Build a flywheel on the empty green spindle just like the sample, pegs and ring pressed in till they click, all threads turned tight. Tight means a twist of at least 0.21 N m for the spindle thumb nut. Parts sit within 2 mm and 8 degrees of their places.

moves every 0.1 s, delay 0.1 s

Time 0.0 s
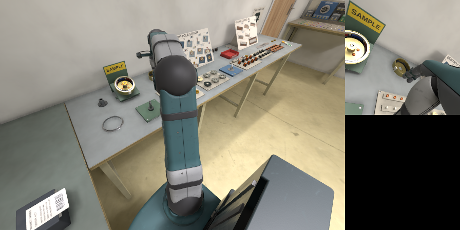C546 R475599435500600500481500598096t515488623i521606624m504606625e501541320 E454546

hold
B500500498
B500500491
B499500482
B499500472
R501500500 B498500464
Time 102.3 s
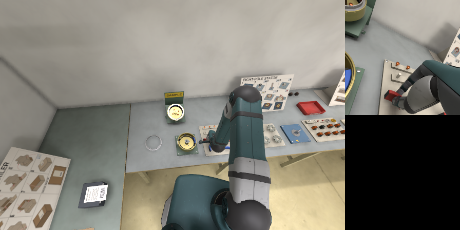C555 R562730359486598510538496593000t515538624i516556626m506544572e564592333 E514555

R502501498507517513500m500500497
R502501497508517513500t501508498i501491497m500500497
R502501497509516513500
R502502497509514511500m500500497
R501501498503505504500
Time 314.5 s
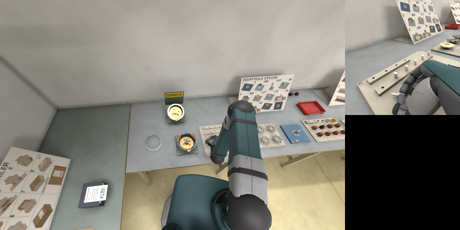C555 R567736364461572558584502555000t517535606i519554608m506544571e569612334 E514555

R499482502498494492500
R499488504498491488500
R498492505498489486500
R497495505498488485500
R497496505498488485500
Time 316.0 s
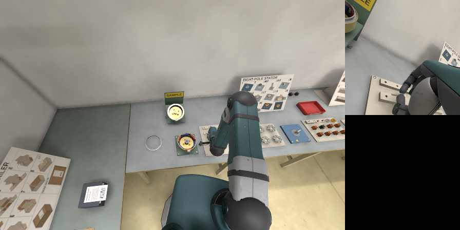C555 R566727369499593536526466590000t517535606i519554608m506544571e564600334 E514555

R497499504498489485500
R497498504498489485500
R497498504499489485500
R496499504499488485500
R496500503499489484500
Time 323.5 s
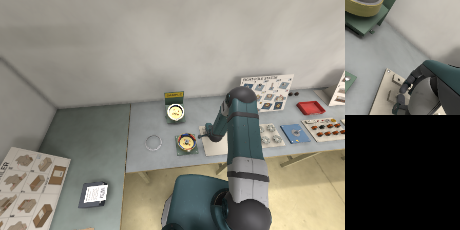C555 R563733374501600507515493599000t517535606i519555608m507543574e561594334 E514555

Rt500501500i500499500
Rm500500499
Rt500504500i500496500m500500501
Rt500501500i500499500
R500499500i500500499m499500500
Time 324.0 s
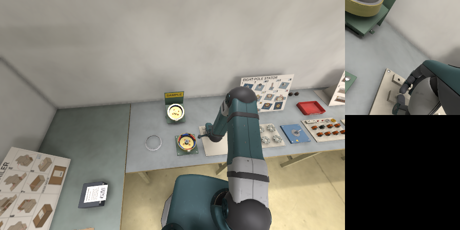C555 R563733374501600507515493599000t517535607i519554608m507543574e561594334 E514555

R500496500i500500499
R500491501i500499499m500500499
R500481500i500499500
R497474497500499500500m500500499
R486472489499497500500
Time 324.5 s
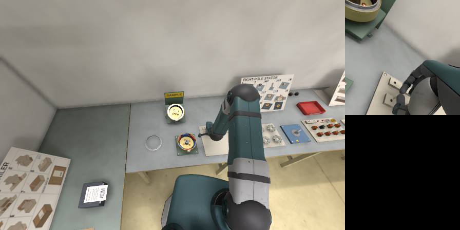C555 R563725374501600507514493599000t517535607i519554608m506543573e560587332 E514555

R475474480497494500500
R467478473496492500500
R463483470495491500500
R462489469495491501500
R463494471495491501500
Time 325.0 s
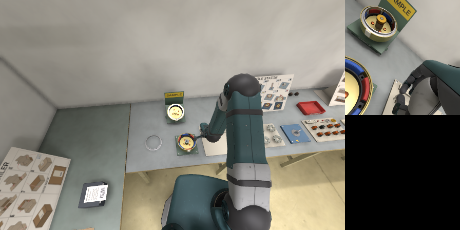C555 R547715360501600500501500600000t517535607i519554608m506543572e550574327 E514555

R474504480497493500500
R486513490
R494512497499499501500t500501499
R497505499
hold
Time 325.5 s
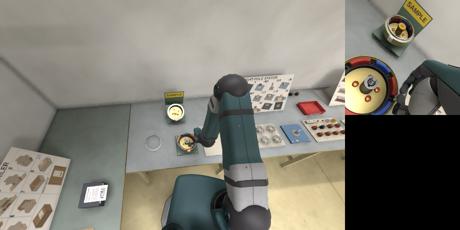C555 R539718354500600497494503600000t517535606i519554608m506543572e545577328 E514555

hold
R500500501t501501500
hold
hold
hold
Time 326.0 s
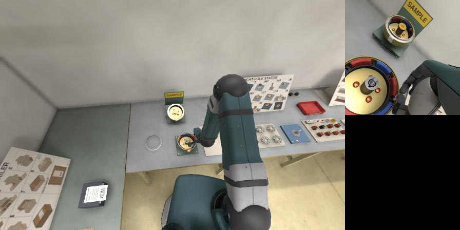C555 R539718354500600497494503600000t518535607i519554608m506543572e545577328 E514555

R501503500502502502500
R501506500504505503500
R501508499504504503500
R500507499
R500504500501501501500
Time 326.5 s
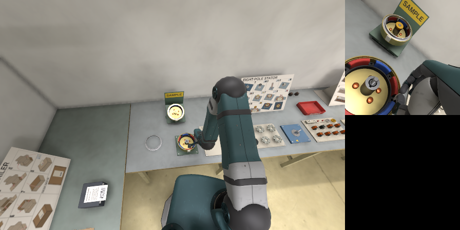C555 R539721354497600502499498600000t518535607i519554608m506543572e545581330 E514555

R500502500
Rt500501499
hold
hold
R501501500
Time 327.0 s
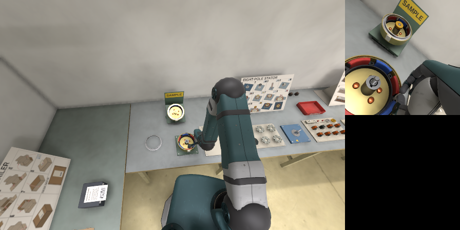C555 R539721354496600502500498600000t518535606i519554608m506543572e545582330 E514555

R501502500
R501503500
hold
R500502500
R500503500
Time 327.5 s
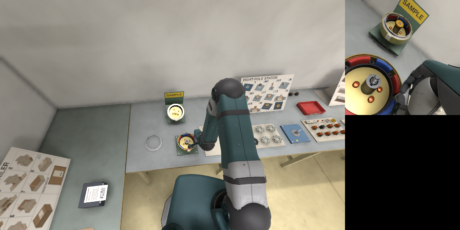C555 R540723354496600502500498600000t518535606i519554608m506543572e545583331 E514555

hold
hold
hold
R500502499
R500503499
hold
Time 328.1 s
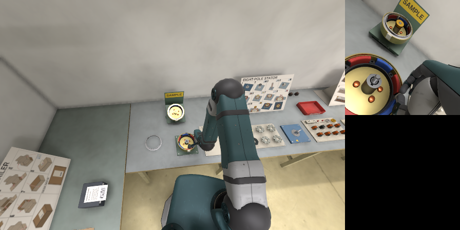C555 R539723354496600502500498600000t518535606i519554608m506543572e545583331 E514555

hold
hold
hold
R501501500t500500501
Rt500498500i500502500
Rt500495501i499505500
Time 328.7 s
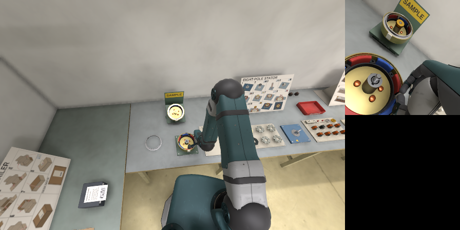C555 R540723354496600502500498600000t518535606i519554608m506543572e545583331 E514555

Rt500495502
Rt500497500
Rt500501499i500504500m500500501
hold
hold
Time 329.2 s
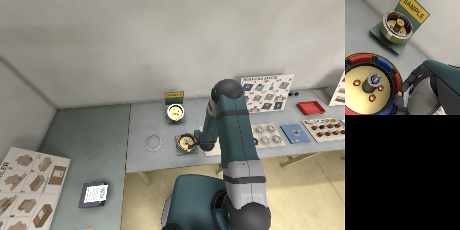C555 R540724354496600502500498600005t518531606i518560607m506543573e545584331 E514555

Rm500500501
hold
hold
R499491500500499500500
R498482501499498499500
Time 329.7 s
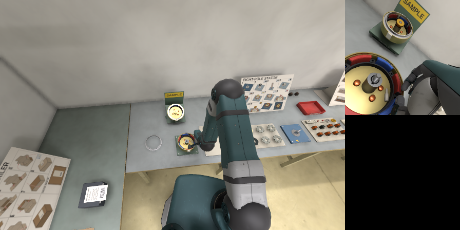C555 R540723354496600502500498600005t518532606i518562608m506543574e545582330 E514555

R495481501496494496500
R492486502492490494500
R490488503491488493500
R489489503491487493500
R489490502491486493500
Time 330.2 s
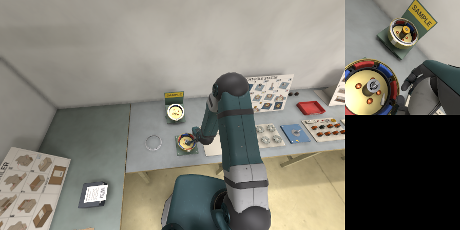C555 R537715355505600492485509598005t518532606i518562608m506543574e542571325 E514555

R490490503491486493500
R491492503493489495500
R493494501495492497500
R496497501497496498500
R498498501498498499500
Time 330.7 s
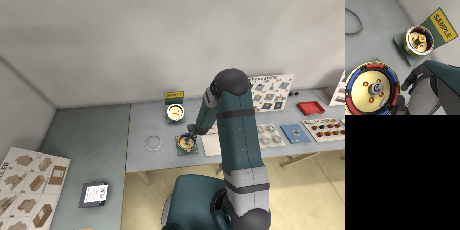C555 R533711356517597482467523592005t518532606i518562608m506543574e539567322 E514555

hold
hold
hold
Rt500499502i499501503
Rt500493509i497510511
Rt500478517i496526517
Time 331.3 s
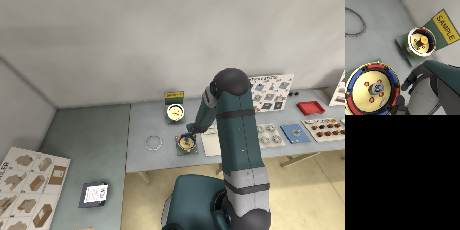C555 R532711356518596481466524591008t518531609i517564612m506543574e539567321 E514555

Rt500464516i497535513
Rt500466509i500530505
Rt498476501
Rt497489498i501508498
hold
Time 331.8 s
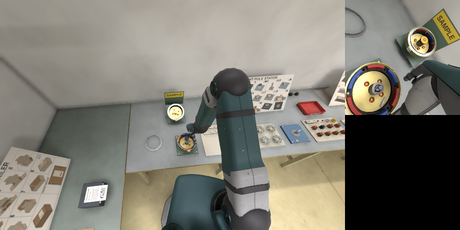C555 R532711356518597481466524591069t516490624i515603624m506543574e539567321 E514555

hold
Rt500501500i500499500
Rt500516501i500482502
hold
Rt500514501i500485501
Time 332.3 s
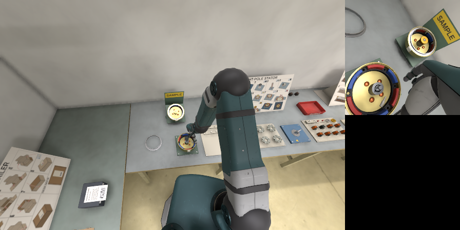C555 R532711356518597481466524591052t515500625i515591626m506543574e539567321 E514555

Rt500512500i500489500
Rt500513500i500489500
Rt500512500i500489500
Rt500511500i500488500
Rt500509500i500487500
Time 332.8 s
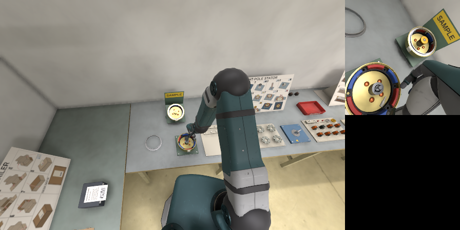C555 R532711356518597481466524591026t515518625i515575626m506543574e539567321 E514555

Rt500509500i500488500
Rt500510500i500494500
Rt500501499i500497499
Rt500501499i500497499m500500499
Rt500501499m500500501
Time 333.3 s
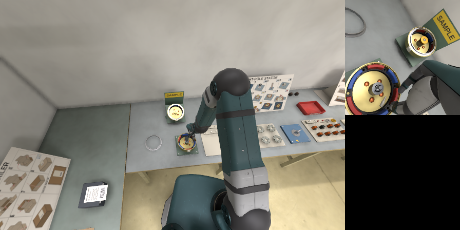C555 R532711356518597481466524591012t515526624i515563625m506543574e539567321 E514555

Rm500500499
Rt500502500
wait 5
Rm500500499
hold
hold
R500511500497498499500
R500521501495497498500
R500524501495497498500
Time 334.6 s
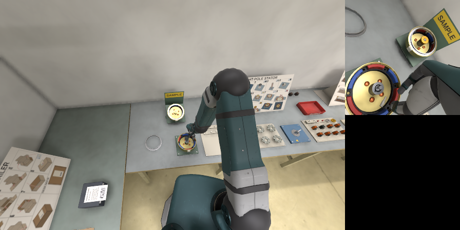C555 R532714356519596479465527590009t515528624i515561625m506544572e538570324 E514555

R501520501496497498500
R501516501
R501512501499499500500
R500507501
R500503501500500500500
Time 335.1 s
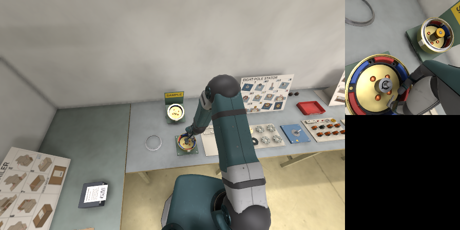C555 R533723356522594474463532587009t515528624i515561625m506544572e538577328 E514555

hold
hold
hold
R501504500
R501507500
R502506499500503501500
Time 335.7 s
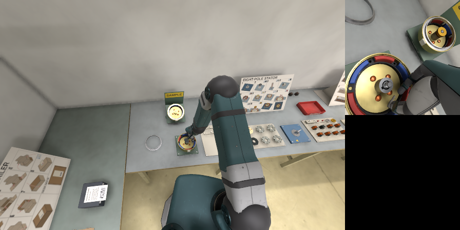C555 R533724356522594475463532587009t515528624i515561625m506544572e538579328 E514555

R502503498501507502500
R503503496502511504500
R504503495502514505500
R504502495502516506500
R503502495503517506500
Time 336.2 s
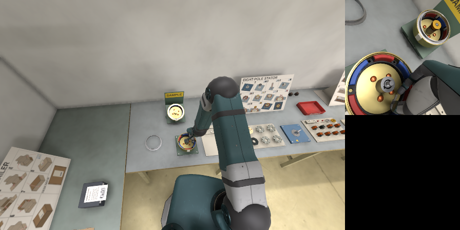C555 R534725355512596475476527593009t515528624i516561625m506543572e540580329 E514555

R503502496503514506500
R502502497502511504500
R502502499501507503500
hold
R501501500
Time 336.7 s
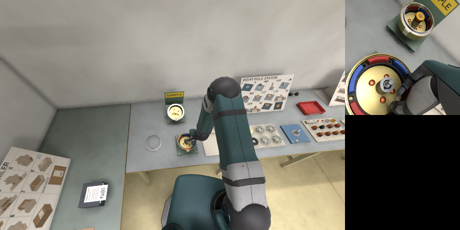C555 R534725354500598478493522597008t515528624i516559624m506543572e541580329 E514555

hold
hold
hold
R500499500t500504500i500499500
R500496500499501500500t500507499i500496499m500500497
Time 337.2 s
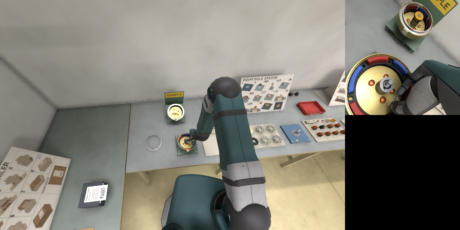C555 R534725354500598478493522597008t515528624i516559624m506543572e541580329 E514555

R500495500498503501500t501509498i501493498
R499495501497506502500t501508498i501493498m500500497
R499496501496506502500i501495499m500500497
R499498501497505502500t499498502i499503503m500500505
R499499500498504501500t499498502i499504503m500500506
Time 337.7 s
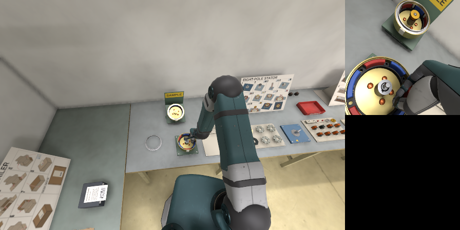C555 R534723354496596474499526597000t516538622i517552623m506543568e541578328 E514555

R500499500t499499502
Rt500501500i500498499
R500500501500500500500t500505499i501493498m500500499
Rt500501500i500501500m500500501
R500500500i500502501
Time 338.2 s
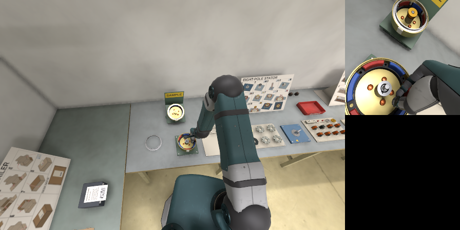C555 R533723354494596473501527596000t515538624i517552624m506543573e541578328 E514555

Rm500500501
hold
R500500499
R502500497500503501500
R504501494500507502500
R505501493500508502500
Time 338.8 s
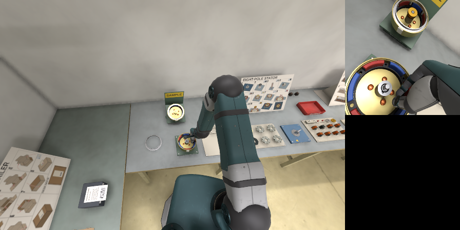C555 R534723353493596473504527596000t515537624i516556626m506543574e542578328 E514555

R504502494500506502500
R503503497
R502503498500501500500
R501502499
hold
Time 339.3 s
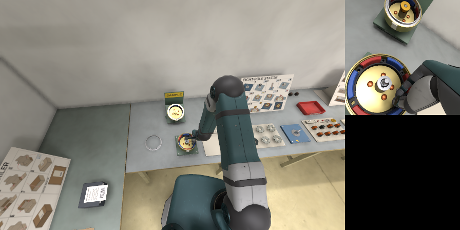C555 R535724351489596474510527596000t515537624i517555625m506543574e543578329 E514555

R500501500i499501500
hold
Ri499502500
hold
Ri499503501
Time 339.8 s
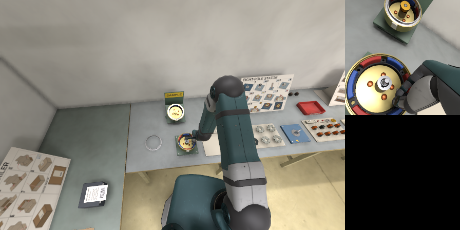C555 R535724351489596474510527596000t515537624i516555625m506543574e543579329 E514555

R500501502500499500500
R500501504500497499500
R499501504500496499500
R498501504500496499500i499504501
R497501503500496499500i499504501
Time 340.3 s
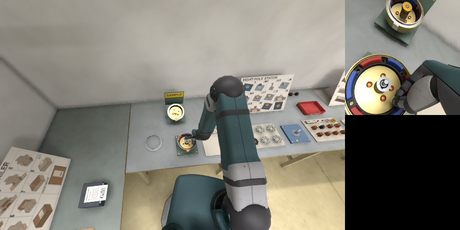C555 R535724352491596473507527596000t515537624i516555626m506543574e542579329 E514555

R496500503500495499500i500501500
R496500503500495498500
R496500503500495498500i500499500
R496500502500496499500
R497500502500496499500
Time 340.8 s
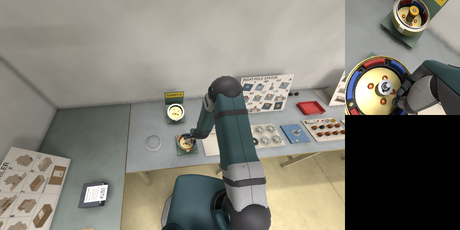C555 R533725354496596473499527596000t515537624i516557626m506543574e541579329 E514555

R498500501m499501500
hold
hold
hold
R501498499498503501500
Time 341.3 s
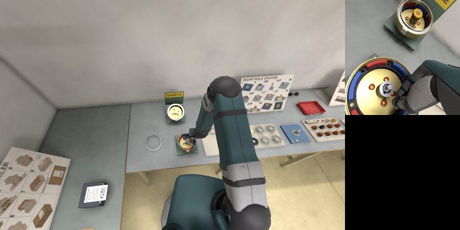C555 R533725354497596473497527596000t515537624i516556626m506544574e540579329 E514555

R503496498497507502500
R505497495498510503500m501500500
R506499492499510503500
R506500492499508502500
R504501495499506501500
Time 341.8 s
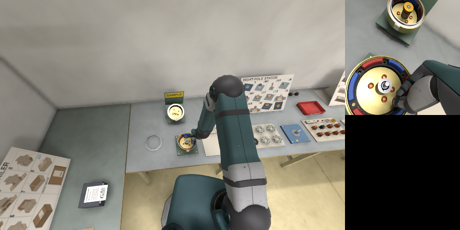C555 R535723351489595471510530595000t515537624i516556626m506544574e542577328 E514555

R503503498
R502503499500501500500
R501502500
R500502499i500501500
hold
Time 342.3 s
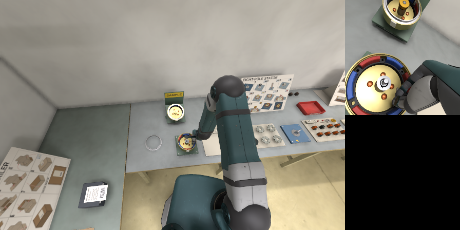C555 R535724351487595471512531594000t515537624i516554625m506544574e543578329 E514555

hold
hold
Ri500503500m500499500
R499501499i499503501
R498501499m499499500
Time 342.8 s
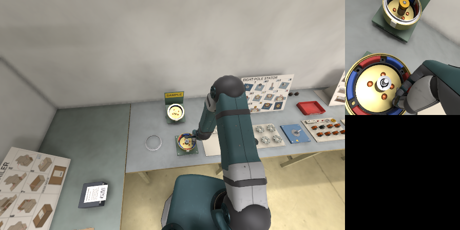C555 R535724351487595471512531594000t515537624i516555625m507543574e543578329 E514555

R498501498500499500500i499503501
R497501498
R497502498
R497502499499499500500
Rm500501500
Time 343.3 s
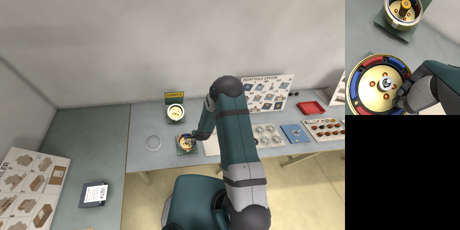C555 R534724350488595471511531595000t515537624i516555625m506543574e542578329 E514555

Ri499503501
R499501499m501501500
hold
hold
hold
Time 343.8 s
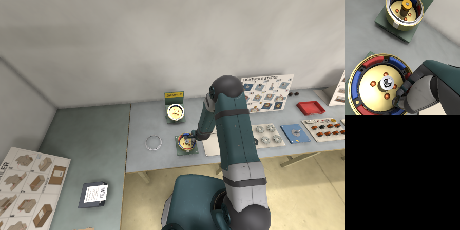C555 R534724350488595471511531595000t515537624i516556626m507544574e542578328 E514555

R499502501
hold
R499502502
R499502503
R498501503i499504501
